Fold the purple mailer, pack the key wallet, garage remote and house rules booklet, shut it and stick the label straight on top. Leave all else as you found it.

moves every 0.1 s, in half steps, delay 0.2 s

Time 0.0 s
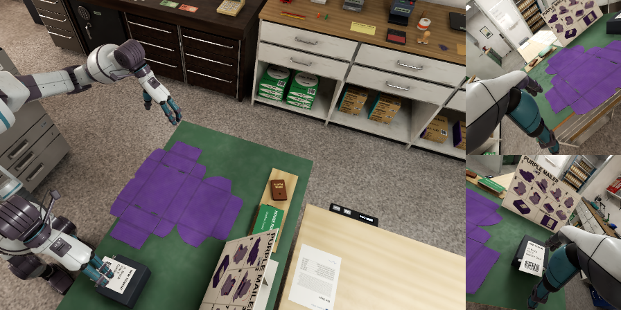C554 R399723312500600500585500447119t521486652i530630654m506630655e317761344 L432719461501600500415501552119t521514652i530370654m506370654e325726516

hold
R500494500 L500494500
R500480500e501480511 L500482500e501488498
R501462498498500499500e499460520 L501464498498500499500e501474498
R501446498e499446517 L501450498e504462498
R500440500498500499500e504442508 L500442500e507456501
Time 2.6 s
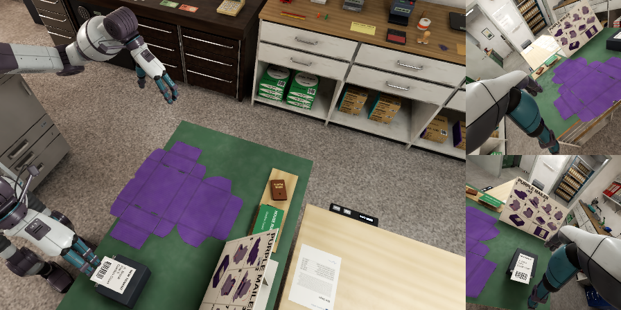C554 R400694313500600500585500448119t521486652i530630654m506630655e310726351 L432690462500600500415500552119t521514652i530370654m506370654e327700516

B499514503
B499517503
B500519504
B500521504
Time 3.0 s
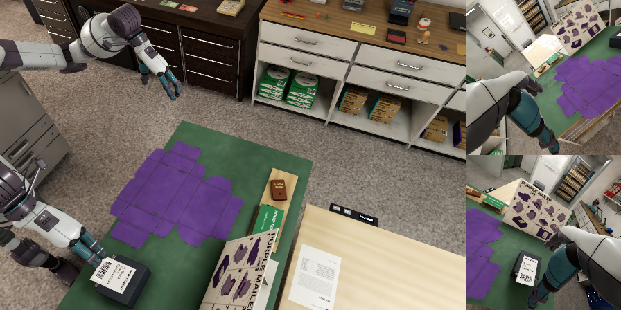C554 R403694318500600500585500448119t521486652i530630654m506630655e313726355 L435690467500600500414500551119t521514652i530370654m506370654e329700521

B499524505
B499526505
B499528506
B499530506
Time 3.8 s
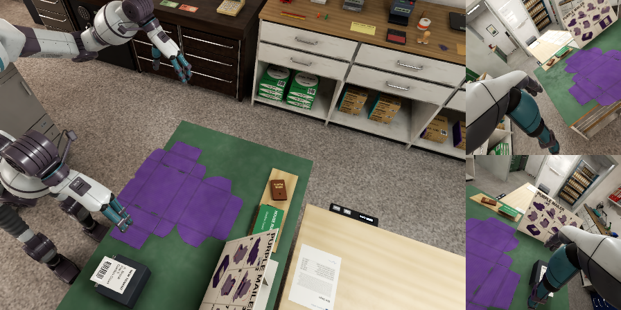C554 R415694341500600500587500451119t521486652i530630654m506630655e324726375 L443690492500600500413500549119t521514652i530370654m506370654e335700541

B499538508
B499539508
B499540507
B499540508
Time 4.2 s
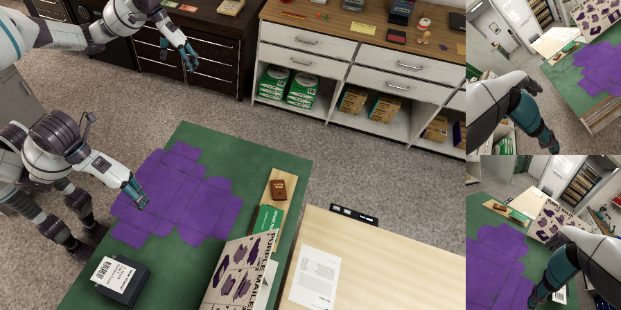C554 R424694358500600500588500453119t521486652i530630654m506630655e332726389 L448690509500600500412500547119t521514652i530370654m506370654e339700555

B499541508
B499542508
B499542508
B499542509
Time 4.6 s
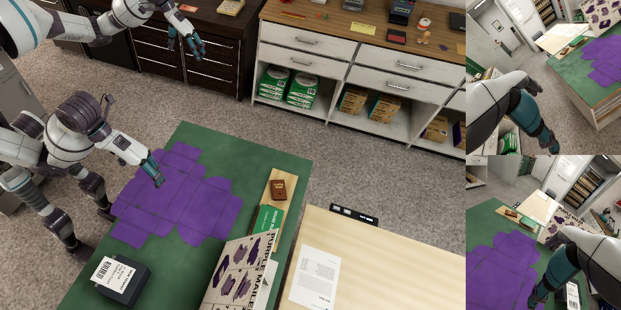C554 R433694376500600500589500455119t521486652i530630654m506630655e340726406 L453690528500600500411500545119t521514652i530370654m506370654e343700571

B498542509
B498541508
B499541508
B499540508
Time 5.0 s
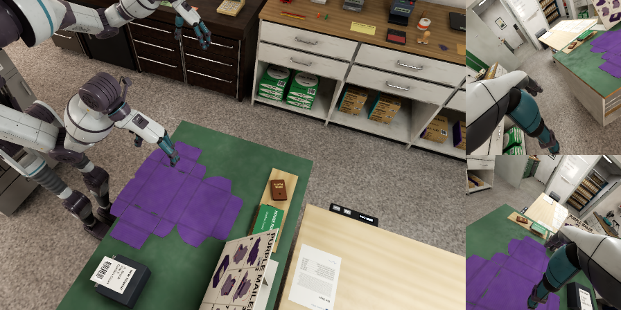C554 R442694396500600500590500457119t521486652i530630654m506630655e348726423 L458690548500600500409500542119t521514652i530370654m506370654e347700589

B499540508
B499539507
B499538507
B499536507
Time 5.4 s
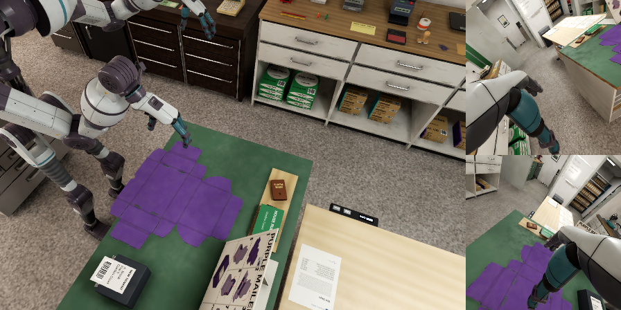C554 R449694415500600500591500459119t521486652i530630654m506630655e355726439 L463690567500600500409500540119t521514652i530370654m506370654e351700605

B499535507
B499533507
B499531507
B499529506
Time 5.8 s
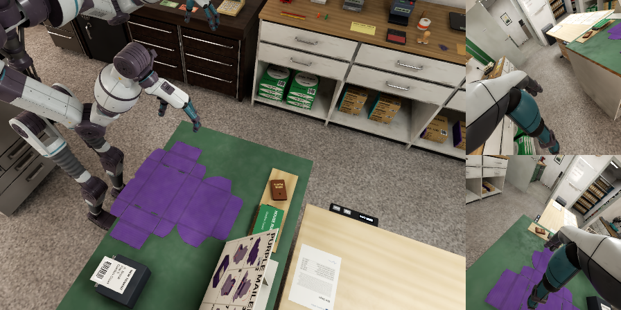C554 R456694431500600500592500461119t521486652i530630654m506630655e361726454 L466690584500600500408500539119t521514652i530370654m506370654e353700620

B500528505
B500526505
B499523505
B499521504
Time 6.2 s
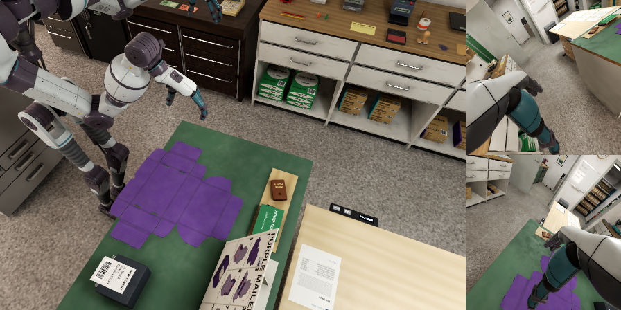C554 R461694445500600500593500462119t521486652i530630654m506630655e366726467 L469690598500600500407501537119t521514652i530370654m506370654e355700632

B500519503
B500516503
B500513503
B499511502
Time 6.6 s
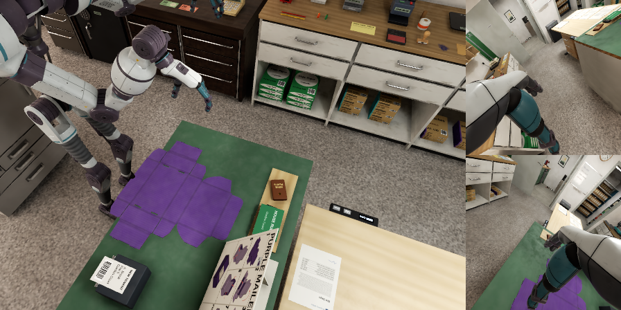C554 R464694455500600500593500463119t521486652i530630654m506630655e370726476 L470690607500600500407501536119t521514652i530370654m506370654e357700641

B500509502
B500506501
hold
hold
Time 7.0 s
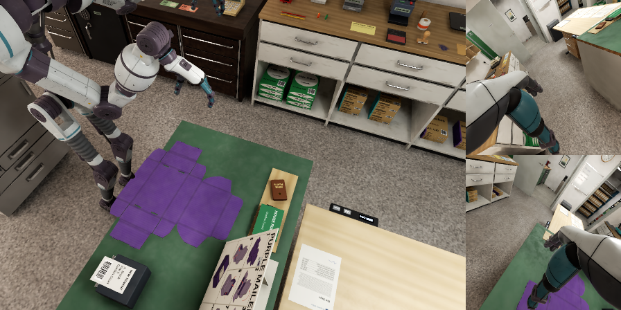C554 R466694460500600500593500464119t521486652i530630654m506630655e371726481 L471690612500600500406500535119t521514652i530370654m506370654e358700646

hold
hold
hold
hold
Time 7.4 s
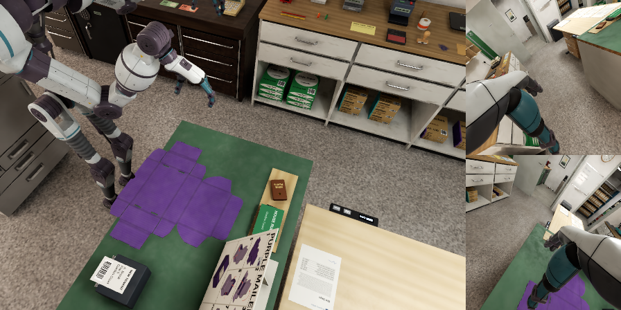C554 R466694460500600500593500464119t521486652i530630654m506630655e372726481 L471690612500600500406500535119t521514652i530370654m506370654e358700647

Lt501500500i500499500
Lt525485503i501491497m500495500
Lt562449494i504473486m500483497
Lt574413472i506461476m500464490
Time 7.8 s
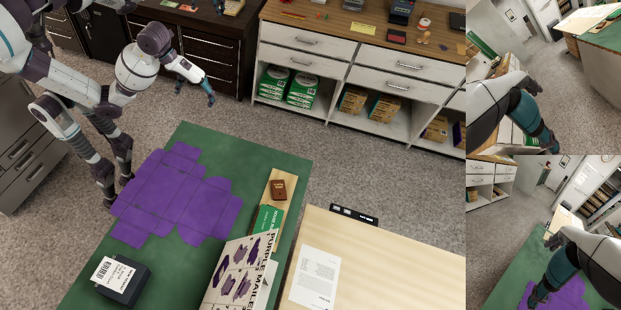C554 R466694460500600500593500464119t521486652i530630654m506630655e372726481 L471690613500600500406500535119t522514652i530370654m506370654e358700647

Lt545392448i506463472m501454480
Lt498404445m501460476
Lt476440464i502492491
Lt479475486i500501500m500491490
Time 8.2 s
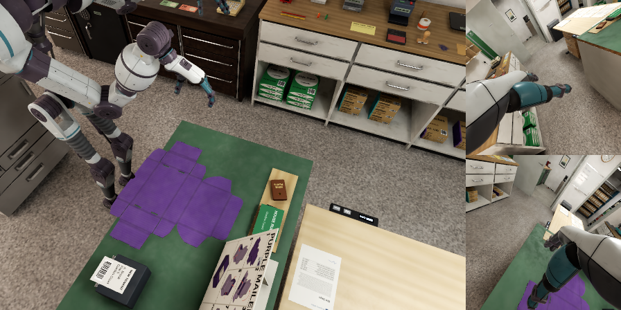C554 R466694460500600500593500464119t521486652i530630654m506630655e372726481 L471690612500600500406500535068t602416618i536330628m506327641e358700647

Lt491498503i495517516m499509507
Lt493518513i488553532m499557527
Lt484535516i489590531m500612507
Lt469550508i495590516m502616461
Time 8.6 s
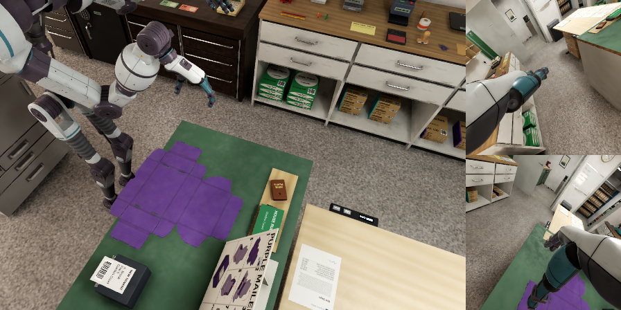C554 R466694460500600500593500464119t521486652i530630654m506630655e372726481 L471690613500600500406500535034t578376595i536330627m506314629e358700647

Lt461552494i500564500m503575439
Lt471535492
Lt482521493i501513497
Lt493504495i501506498
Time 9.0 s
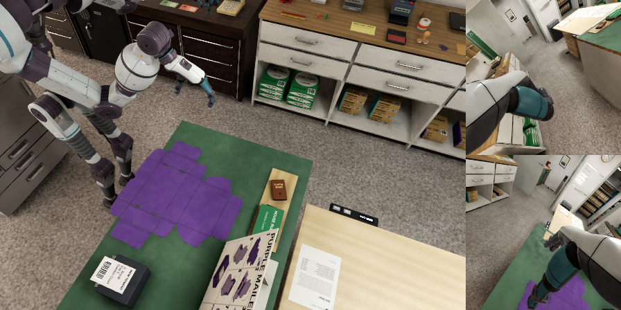C554 R466694460500600500593500464119t521486652i530630654m506630655e372726481 L471690613500600500406500535000t544432607i525433656m508444601e358700647

Rt501500500i500501500 Lt498502498i500503499
Rt525515503i501509497m500505500 Lt498500498i500503499
Rt562551494i503527486m500517496 Lt498500498
Rt574587472i506538476m500535490
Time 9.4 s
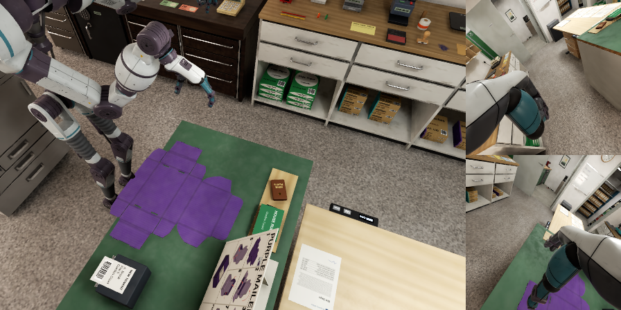C554 R466694460500600500593500464119t522487652i530630654m506630655e372726481 L471690613500600500406500535000t532446603i526438654m508445594e358700647

Rt545609448i506534474m501546480 Lt499499498
Rt498596445m501535482
Rt475560465i502510490m501519486
Rt479524487i501505494m500508492
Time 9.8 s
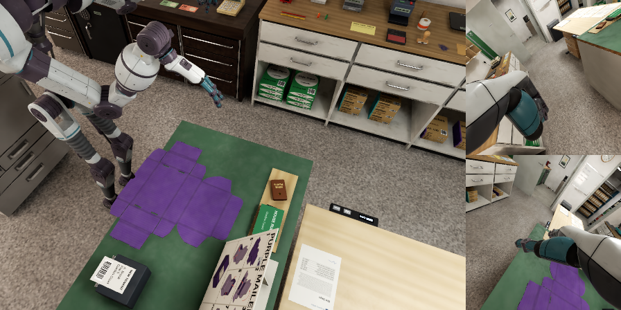C554 R466694460500600500593500464065t603585617i536667631m506673641e372726481 L471690613500600500406500535000t530447601i526440654m508445594e358700647

Rt491501502i496489510m499493505
Rt493482513i489451528m499439523
Rt484465516i489414529m500385499
Rt470450509i494413515m502387459
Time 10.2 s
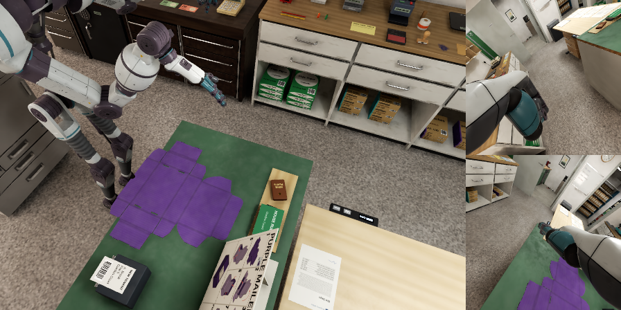C554 R466694460500600500593500464029t577623596i534664634m506680635e372726481 L471690613500600500406500535000t530447601i526440654m508445594e358700647

Rt460448494i499438499m503432440
hold
Rt484482493m501496486
Rt494497495i501494498m501499496
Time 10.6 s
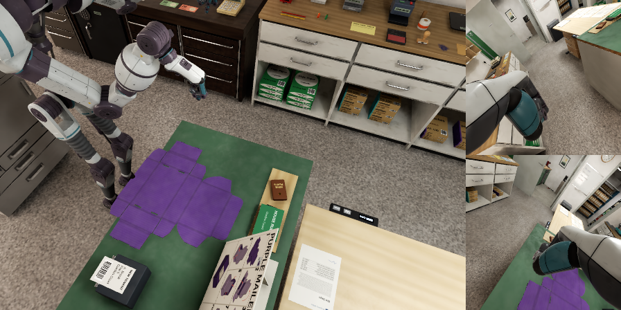C554 R466694460500600500593500464000t543568607i525568656m508556601e372726481 L471690613500600500406500535000t530447601i526440654m508445594e358700647

Rt498498498i501494498
Ri501494498 Le489478517
Rt498498498i500497499 Le478458532
Rt498499499 Le475450536
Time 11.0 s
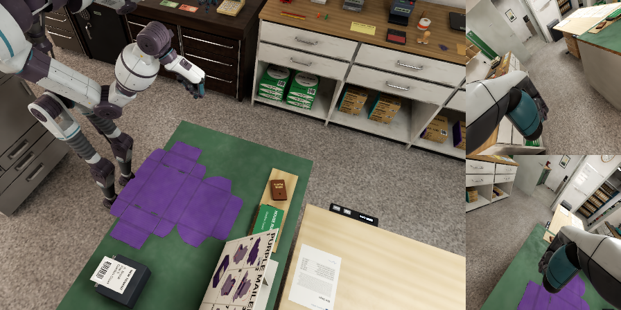C554 R466694460500600500593500464000t532556601i526560653m509554594e372726481 L471690612500600500406500535000t530447601i526440654m508445594e358700647

Ri500499500 Le477452533
Ri500501500 Le478450532
Ri500498500 Le477450530
Ri500501500 L500500500e480450527
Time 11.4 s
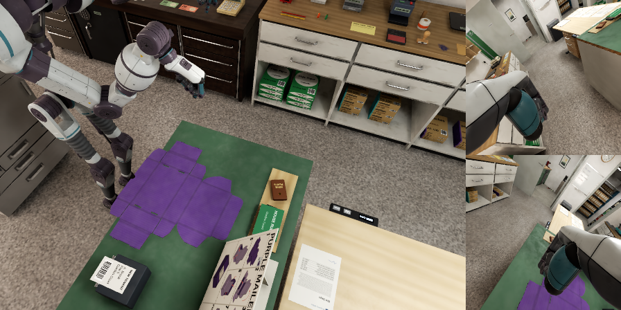C554 R466694460500600500593500464000t530555600i526558653m509554593e372726481 L471690613500600500406500535000t530447601i526440654m508445594e353690654

Ri500501500 Le481450526
Le483452523
Lt500499499e483450523
Le485450521
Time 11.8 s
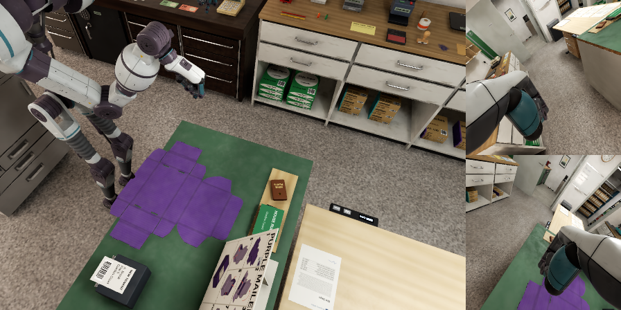C554 R466694460500600500593500464000t529555600i526559653m509554593e372726481 L471690613500600500406500535000t530446600i526440654m508445594e349679660

Le490452518
Le487452518
L499500502e490450515
Le487452515
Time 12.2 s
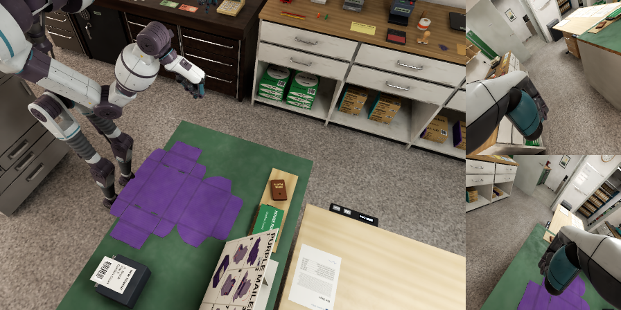C554 R466694460500600500593500464000t529555600i526560653m509554593e372726481 L471690612500600500406500535000t530446600i526440654m508445594e347669664

Le488454514
Le492454512
Le497454510
Le498454509
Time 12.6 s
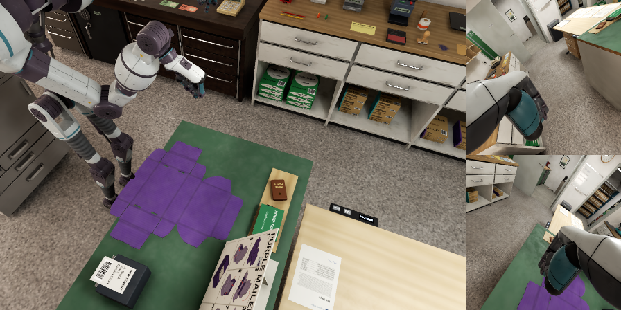C554 R466694460500600500593500464000t529555600i526560653m509554593e372726481 L471690613501600500406501535000t530446600i526440654m508445594e345659667

Le495454509
L498502499e496456507
Le498456506
Le499462504
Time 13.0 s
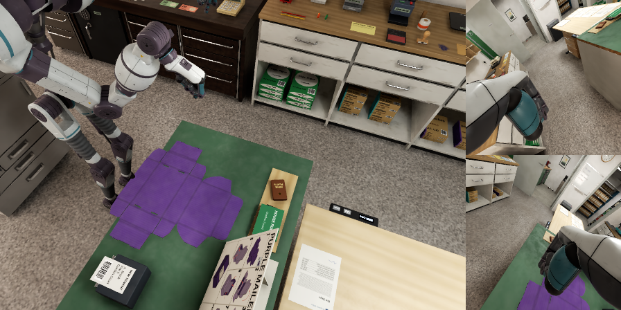C554 R466694460500600500593500464000t529555600i526560653m509554593e372726481 L471690613501600500406500535000t530446600i526440654m508445594e344649669

Le500472503
hold
hold
hold
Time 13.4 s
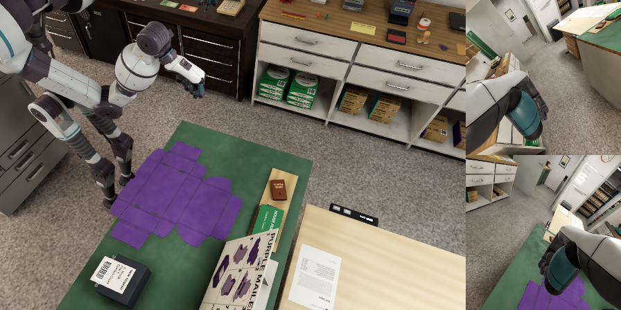C554 R466694460500600500593500464000t529555600i526560653m509554593e372726481 L471690612501600500406501535000t530446600i526440654m508445594e344641670

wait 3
R503496500498500499500
R507492501497500497500
R510488503497498495500e506502484
R515484504495498493500e508502472
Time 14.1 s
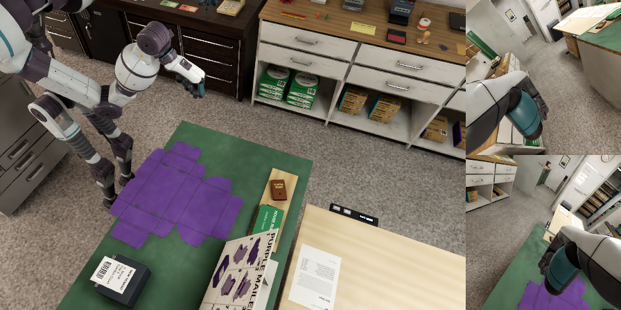C554 R467694460500600500593500464000t529555600i526560653m509554593e372726481 L471690612501600500406501535000t530446600i526440654m508445594e343641670

R517478504495498490500e510502467
R522472505493496489500e513500466
R522474508492496488500e512502461
R525468511490496487500e515500455
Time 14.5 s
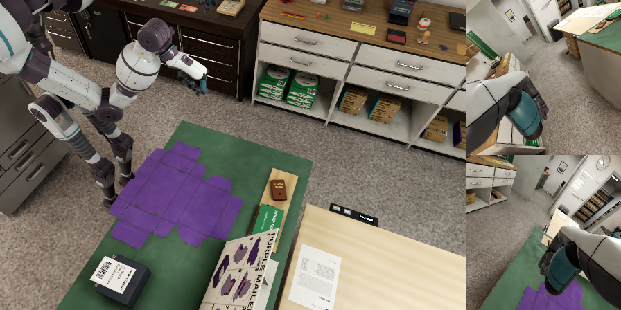C554 R470690461505600496594494465000t529555600i526560653m509554593e374726477 L471690612501600500406501535000t530446600i526440654m508445594e343641670

R527464512490494484500e517498449
R530464515489494482500e518496442
R530466517489492482500e519494435
R530464520489492482500e520490430
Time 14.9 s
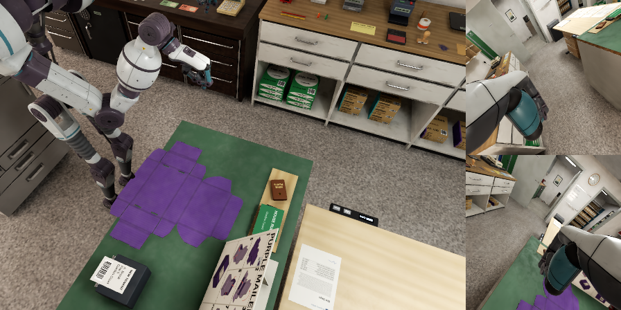C554 R475683462515598490594483469000t529555600i526560653m509554593e377726467 L471690612501600500406501535000t530446600i526440654m508445594e343641670

R529466522489490482500e521488426
R529470522487490481500e520486420
R527476523487488481500e519482416
R527480523489488482500e518476411
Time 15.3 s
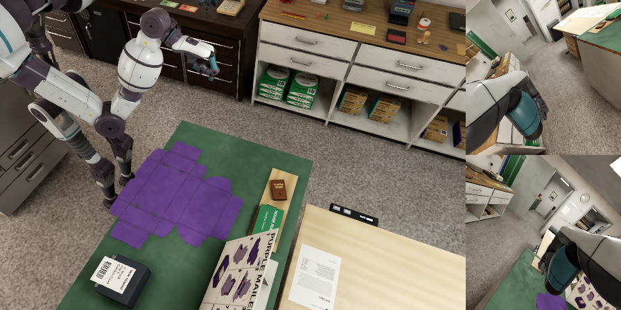C554 R481677466526595483592470475000t529555600i526560653m509554593e382724453 L471690612501600500406501535000t530446600i526440654m508445594e343641670

R526484522489486482500e518470408
R524494521489486485500e516466404
R523502517489486488500e513462401
R521510510489486488500e511456397
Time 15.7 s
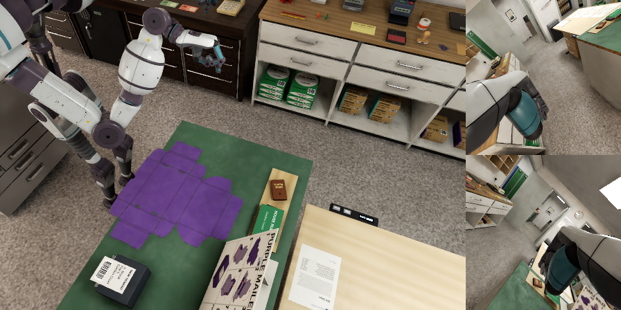C554 R488670471541588475589455488000t529555600i526560653m509554593e386718435 L471690612501600500406501535000t530446600i526440654m508445594e343641670

R519520503489486491500e507452396
R517530496490488494500e503446395
R517532486493488496500e500438395 L500498500
R515544473493490499500e493436394
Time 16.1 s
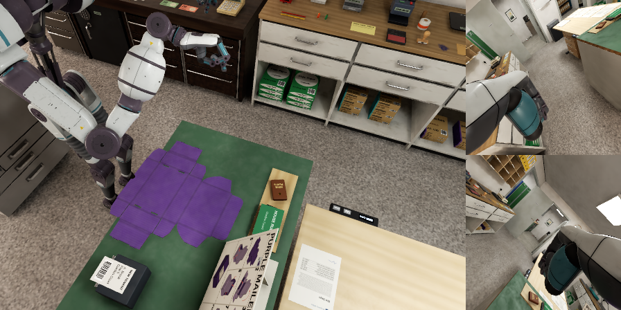C554 R493671474549582471585448499000t529555600i526560653m509554593e389710414 L471690613501600500406501535000t530446600i526440654m508445594e343641670

R512552461493490502500e489434396
R509554450495492503500e482428398
R506558434496496507500e476426401
R503560422498498509500e471422404
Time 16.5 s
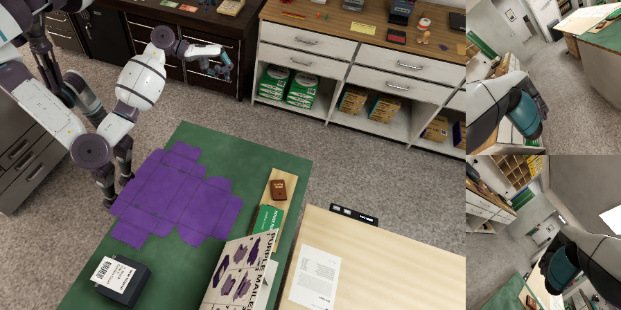C554 R496679470553578469584446509000t529555600i526560653m509554593e388696393 L471690613501600500406501535000t530446600i526440654m508445594e343641670

R500562411499500510500e464424406
R493560400502502510500e460422411
R488560390504506511500e455422414
R483558381504508511500e451424422
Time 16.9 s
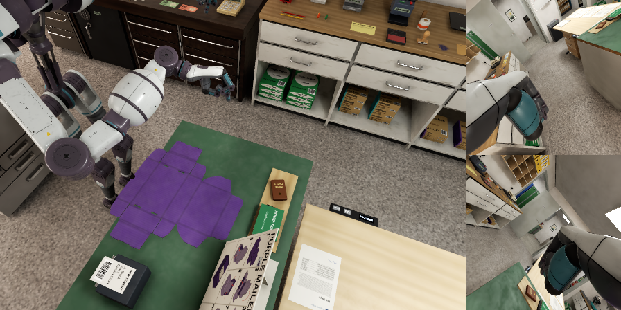C554 R498693454551580467586451513000t529555600i526560653m509554593e383681374 L471690613501600500406501535000t530446600i526440654m508445594e343641670

R480552375505510512500e446424428
R472548372507512514500e442426435
R468544368508516512500e440430441
R462542368509518511500e436436446
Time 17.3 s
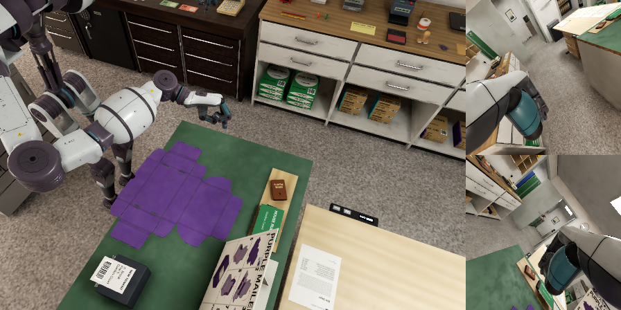C554 R494705430543584466590457507000t529555600i526560653m509554593e372666357 L471690612501600500406501535000t530446600i526440654m508445594e343641670

R458538370511518509500e435440450
R453532373511518509500e434442457
R449530378511520509500e433448462
R446524384512520508500e435452468
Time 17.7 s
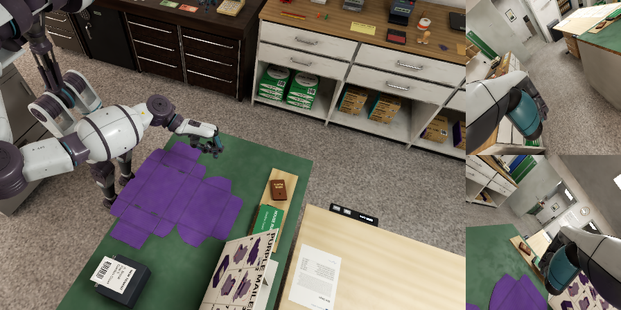C554 R486714403533588467593463494000t529555600i526560653m509554593e359652346 L471690612501600500406501535000t530446600i526440654m508445594e343641670

R444526390513520506500e435458471
R445522395513520506500e438462474
R444520405513520506500e442468479
R446516415513520503500e445472485
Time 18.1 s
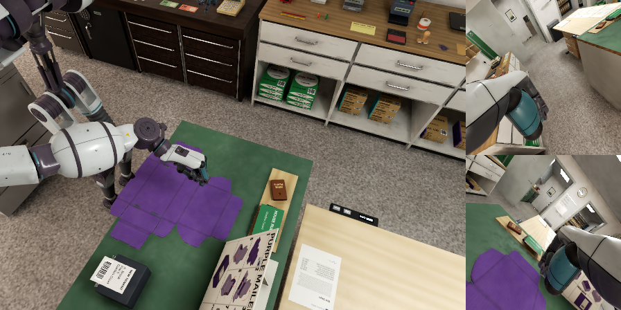C554 R475720379524592471592469478000t529555600i526560653m509554593e345642339 L471690612501600500406501535000t530446600i526440654m508445594e343641670

R450512423512518502500e448474487
R449516433512516502500e454480490
R454516440509516502500e458484491
R460508448509514502500e462484492
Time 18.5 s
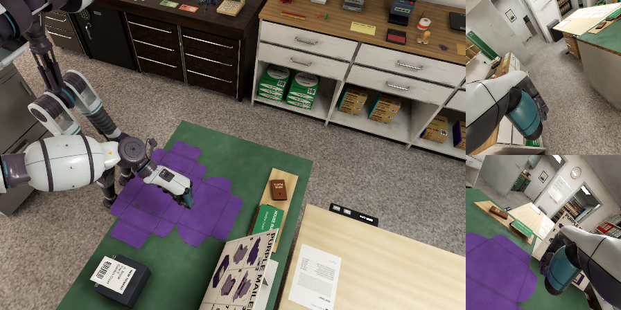C554 R464724361519595477589474463000t529555600i526560653m509554593e333636335 L471690612501600500406501535000t530446600i526440654m508445594e343641670

R465508457509512502500e468488494
R470510464507510501500e473492495
R476504472506510500500e479492498
R480506480e483494499
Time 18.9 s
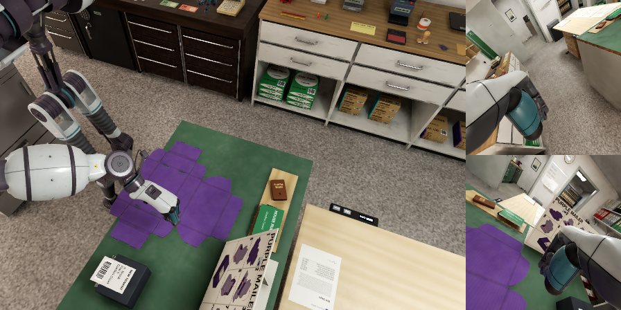C554 R455727350515597482585478453000t529555600i526560653m509554593e325634333 L471690612501600500406501535000t530446600i526440654m508445594e343641670

R488502487503504500500e490496499
hold
hold
hold
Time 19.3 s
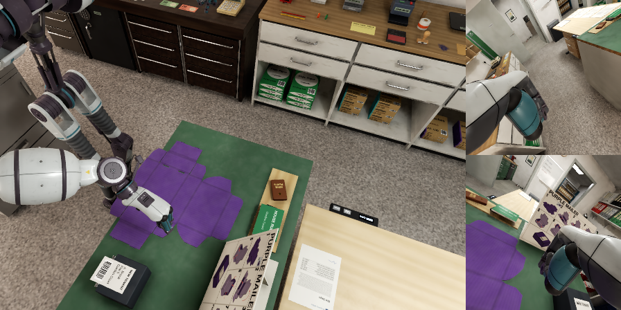C554 R451728346515598484583479448000t529555600i526560653m509554593e321632333 L471690612501600500406501535000t530446600i526440654m508445594e343641670

hold
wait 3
L500502500
L500504500499500502500
L500506500497498500500
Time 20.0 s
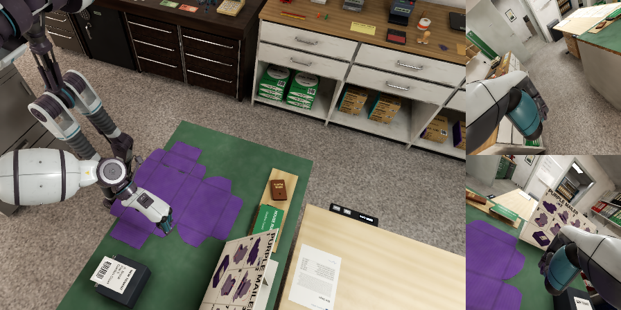C554 R451728345515598484583479448000t529555600i526560653m509554593e321632333 L471690612501600500406501535000t530446600i526440654m508445594e343641670

L500506500497498500500
L498508499497498500500
L498508499497498500500e496512499
L498510499496498499500e494516498
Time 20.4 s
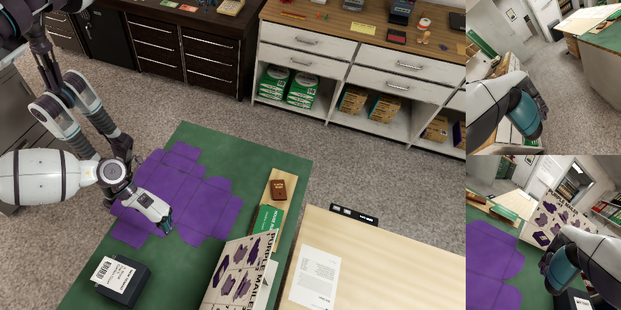C554 R451728345515598484583479448000t529555600i526560653m509554593e321632333 L471691612500600499406501535000t530446600i526440654m508445594e343641670

L500512497494496500500e493516499
L498516496494496500500e497516497
L498516496494496500500e498520496
L498516496494496500500e495520496
